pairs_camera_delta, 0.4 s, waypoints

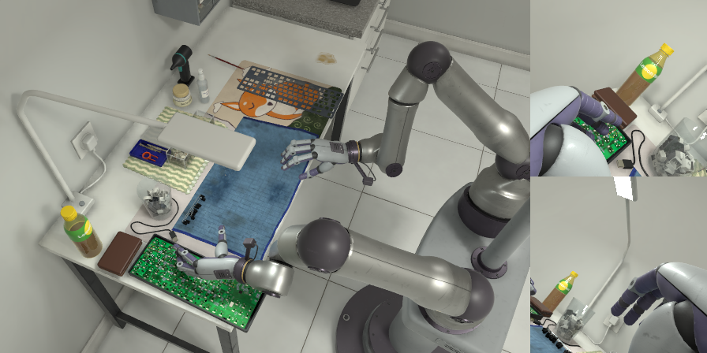R 83 -18 1319, -78 41 46, -61 -40 -68, 67, tips 16 10 137, 26 93 138, 6 93 138, -16 94 134. L -170 167 1244, -39 -51 77, 89 -43 18, 106, tips 17 12 136, 28 -114 137, 6 -115 138, -18 -115 134. Camera 1193, 0 -58 -81

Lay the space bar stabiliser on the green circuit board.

R: position x=+24 y=-97 z=+47 rotation rx=-0.5 ry=+4.6 rz=+4.9 grip=-1 thumb thumb_x=+0 thumb_y=+0 thumb_z=+0 index index_x=+1 index_y=+0 index_z=+0 middle middle_x=+0 middle_y=+0 middle_z=+0 ring ring_x=+0 ring_y=+0 ring_z=+0 | L: position x=-12 y=-51 z=+47 rotation rx=-12.7 ry=-11.9 rz=-10.2 thumb thumb_x=+0 thumb_y=+1 thumb_z=+0 index index_x=+0 index_y=-1 index_z=+0 middle middle_x=+0 middle_y=-1 middle_z=+0 ring ring_x=+0 ring_y=+0 ring_z=+0
